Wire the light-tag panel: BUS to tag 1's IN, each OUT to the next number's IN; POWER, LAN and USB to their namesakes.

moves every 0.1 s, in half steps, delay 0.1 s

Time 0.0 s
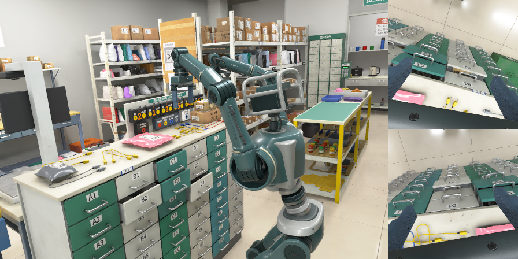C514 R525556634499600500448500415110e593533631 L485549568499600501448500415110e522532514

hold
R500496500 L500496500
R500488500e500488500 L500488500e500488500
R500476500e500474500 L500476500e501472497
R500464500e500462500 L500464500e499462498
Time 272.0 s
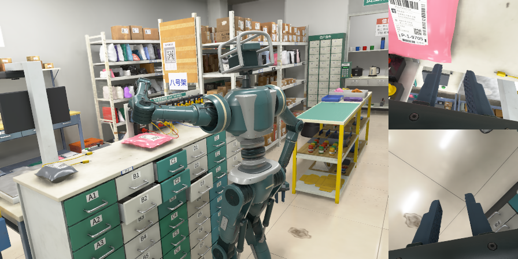C514 R623735676500600500402500479034e648610684 L413575627465588531435501424032e442550539

B493533493
B494532494
B494531494
B494530494
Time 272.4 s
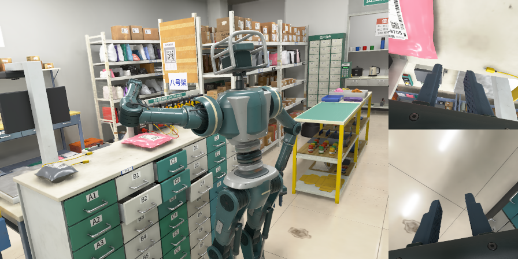C514 R614735663500600500402500481034e640610671 L404575619465588532433501425032e431550530

B494529494
B495527494
B495526495
B495525495
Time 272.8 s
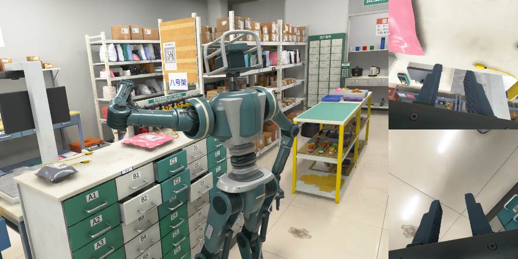C514 R607735652500600500402500483034e633610659 L396575612466588532432501427032e421550523

B495523495
B496522496
B496520496
B496519496
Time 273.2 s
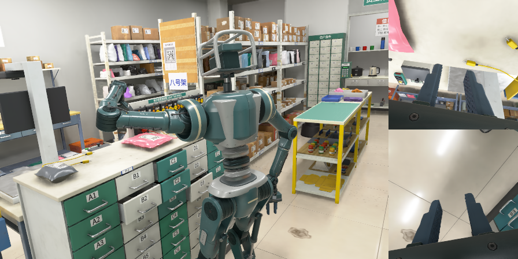C514 R601735643500600500401500484034e626610650 L389575606466588533431501428032e413550517

B496517497
B497515497
B497514497
B498512498
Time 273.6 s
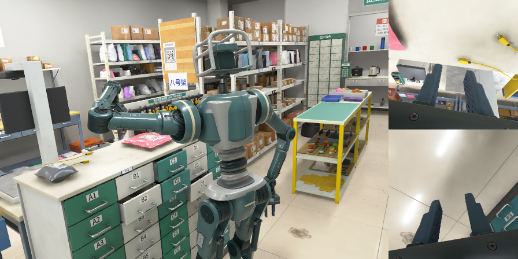C514 R596735637500600500401500485034e622610643 L384575602467588533430501428032e407550512

B498510498
B498509498
B498507498
B499505499
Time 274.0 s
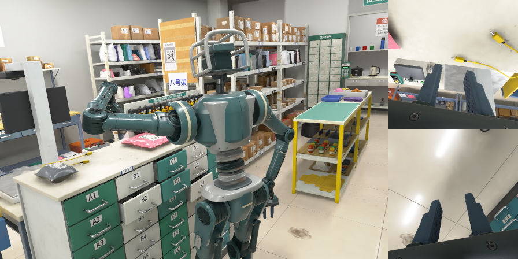C514 R593735633500600500401500486034e619610639 L381575600467588533430501429032e403550510

B500504500
hold
hold
hold
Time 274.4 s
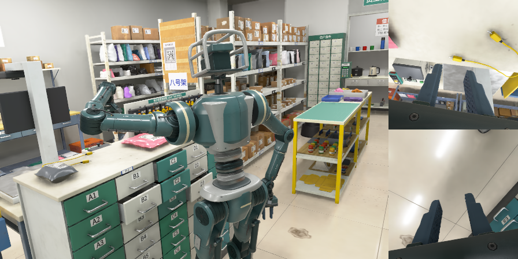C514 R592735632500600500401500486034e618610638 L380575599467588534430501429032e402550509

L500500500500502500500
L488508495500510500500
L476514491499524498500
L467520490499542498500
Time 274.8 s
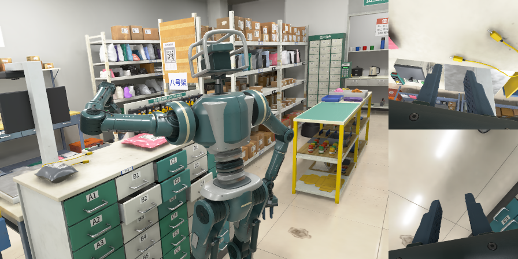C514 R592735632500600500401500486034e618610638 L379576598468588535427500432032e402551508

L462524487497558499500
L462526485497568499500
L464524486497572499500
L466522486496572499500
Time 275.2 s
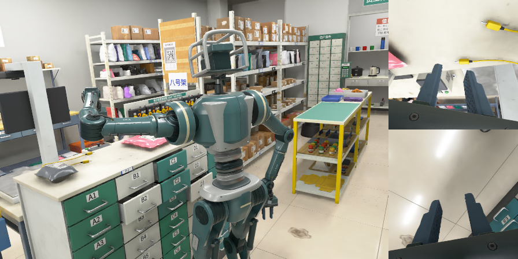C514 R592735632500600500401500486034e618610638 L371581595485589543406501466032e403555505

L469520487496572501500
L470520486498572501500
L469520483498572501500e488478542
L467520481497574503500
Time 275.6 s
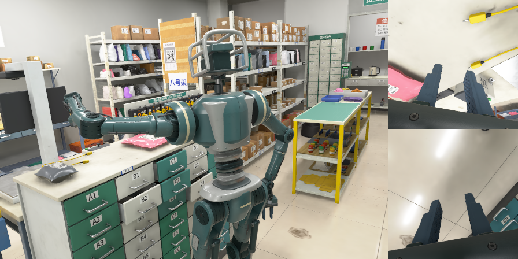C514 R592735632500600500401500486034e618610638 L364585592510590542402501520032e401554510

L467520481497574503500
L467526481497572503500
L464532480499572503500
L467540481499568503500
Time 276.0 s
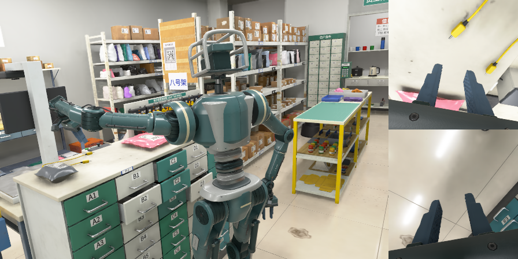C514 R592735632500600500401500486034e618610638 L357590588528592529428501569032e398550524

L472546484499560504500
L482542489501540504500
L492534494501520502500
L497520497
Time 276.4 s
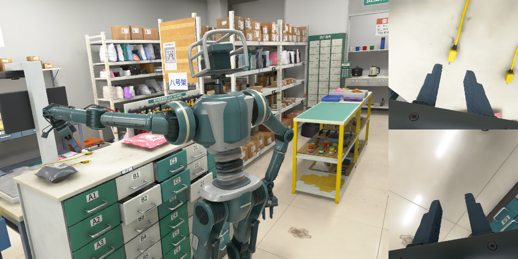C514 R592735632500600500401500486034e618610638 L351600585536592514463500593032e396553539

hold
hold
hold
L511514503499500503496
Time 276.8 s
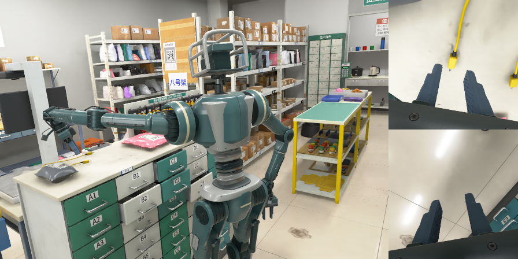C514 R592735632500600500401500486034e618610638 L351602585536592513466500594032e396554540

L525532507499498503491e500500460
L530544507501496502500
L526548509501496502500
L514540506
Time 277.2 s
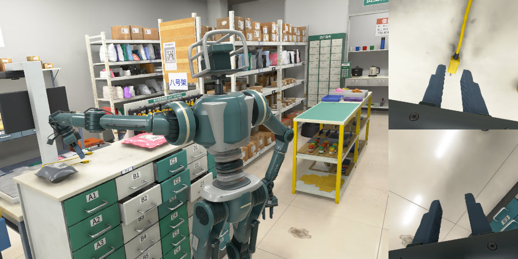C514 R592735632500600500401500486034e618610638 L356610586534593513464500593023e396555533

L504528501
L502516499
hold
hold
